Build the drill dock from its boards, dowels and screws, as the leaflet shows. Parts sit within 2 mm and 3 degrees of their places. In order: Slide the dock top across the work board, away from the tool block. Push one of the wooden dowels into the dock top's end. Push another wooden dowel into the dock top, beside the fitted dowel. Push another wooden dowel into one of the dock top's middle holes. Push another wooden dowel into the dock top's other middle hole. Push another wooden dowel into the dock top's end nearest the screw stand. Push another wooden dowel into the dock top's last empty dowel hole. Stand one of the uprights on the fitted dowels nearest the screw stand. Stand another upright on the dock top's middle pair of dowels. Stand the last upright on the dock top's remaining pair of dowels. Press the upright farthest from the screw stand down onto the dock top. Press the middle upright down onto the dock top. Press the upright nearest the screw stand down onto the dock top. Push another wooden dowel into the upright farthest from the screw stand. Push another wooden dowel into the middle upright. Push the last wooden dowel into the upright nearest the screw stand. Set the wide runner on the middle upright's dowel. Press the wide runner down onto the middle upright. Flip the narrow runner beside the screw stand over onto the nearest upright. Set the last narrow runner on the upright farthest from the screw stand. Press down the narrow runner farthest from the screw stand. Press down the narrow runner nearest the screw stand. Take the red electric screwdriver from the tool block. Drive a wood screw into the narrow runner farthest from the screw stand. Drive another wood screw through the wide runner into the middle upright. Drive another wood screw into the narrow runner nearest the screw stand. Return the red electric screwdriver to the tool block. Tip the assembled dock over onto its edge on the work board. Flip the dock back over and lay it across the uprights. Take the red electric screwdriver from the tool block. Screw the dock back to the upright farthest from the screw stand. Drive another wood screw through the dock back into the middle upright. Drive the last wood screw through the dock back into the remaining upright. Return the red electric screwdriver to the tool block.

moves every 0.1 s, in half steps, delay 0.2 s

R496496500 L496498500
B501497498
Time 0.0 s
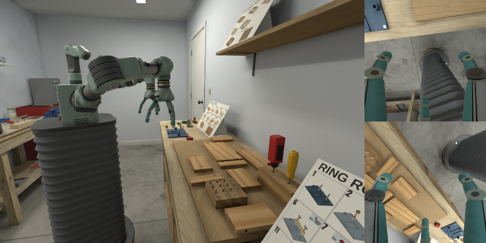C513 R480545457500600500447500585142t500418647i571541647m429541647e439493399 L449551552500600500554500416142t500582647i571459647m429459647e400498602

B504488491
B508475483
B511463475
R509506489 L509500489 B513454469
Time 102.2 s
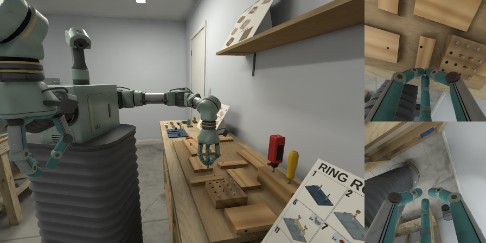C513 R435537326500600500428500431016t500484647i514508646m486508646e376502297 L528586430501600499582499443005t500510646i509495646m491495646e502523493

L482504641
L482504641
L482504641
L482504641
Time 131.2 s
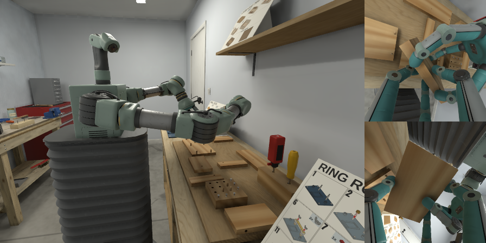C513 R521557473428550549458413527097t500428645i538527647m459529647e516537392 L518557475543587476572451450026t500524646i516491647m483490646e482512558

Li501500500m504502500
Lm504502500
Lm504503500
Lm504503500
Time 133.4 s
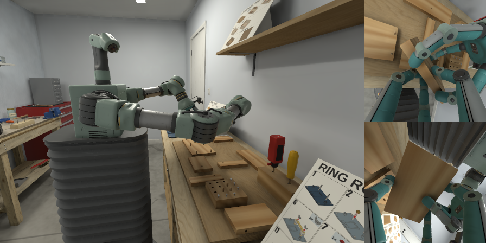C513 R521557473428550549459413527101t500426645i539529647m458531647e516537392 L518557475543587476572451450009t500522646i507494644m497494645e482512558

R496498500t500494500i523509499m478508499
Rt500493501i526511499m474509498
Rt500496501i519508499m483506499
hold
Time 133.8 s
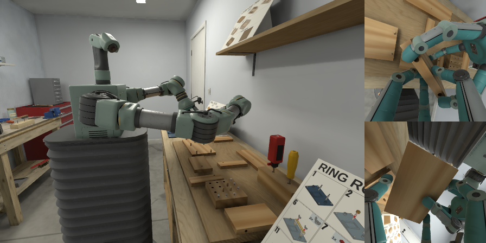C513 R521557473428550549458413527128t500419645i556535647m442537647e516537392 L518557475543587476572451450009t500522646i507494644m497494645e482512558

Rt500502501i503501500
hold
Li479514483m521519481
hold
R505490492
R523480482
R540468471
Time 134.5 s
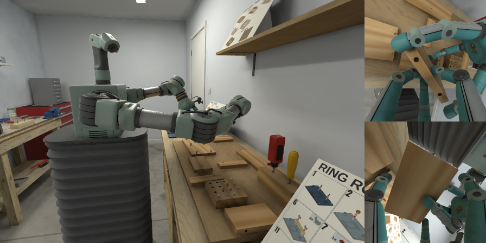C513 R521557473428550549458413527142t500418646i570541646m429541646e516537392 L518557475543587476572451450009t500522646i507494644m497495645e482512558

R549460463498500498500
R541454457493500489500
R528448452484500477500
R508442446473500458500 L502502504496484506500m520520481
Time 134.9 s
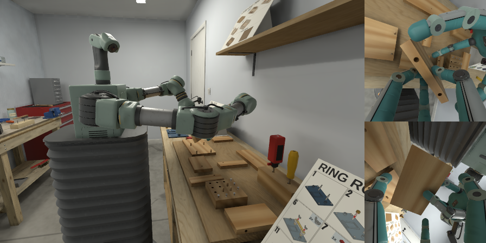C513 R527553469428550549458413527142t500418646i570541646m429541646e517532393 L518557475543587476572451450009t500522646i507494644m497495645e482512558

R488436441462500443500 L507508515487454515500
R474432438455500431500 L516516525480424527500
R467432435451500424500 L522522534475402534500
R465432435450500422500 L523526536475394536500
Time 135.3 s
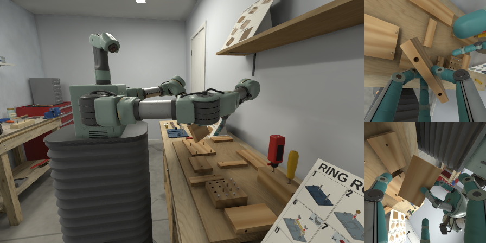C513 R531546461439567541444426537142t500418646i570541646m429541646e516519388 L519558476542588477577452457009t500522646i507494644m496495645e483513557

R465434435450500422500 L523526538475392536500
R468442444455500431500 L523524536477394534500
R473452454462500443500 L521522536478396530500
R482468469475500462500 L522522534482400529500
